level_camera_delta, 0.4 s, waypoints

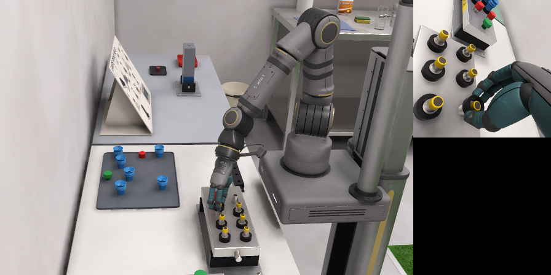R 71 702 1027, 0 100 0, -47 0 -88, 21, tips 13 23 104, 20 56 105, 5 57 105. Base. Camera 812, 2 45 89, 100 -5 0

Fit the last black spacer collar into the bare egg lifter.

R499513501500500500485t501513497i499494499m500493498 B500500500
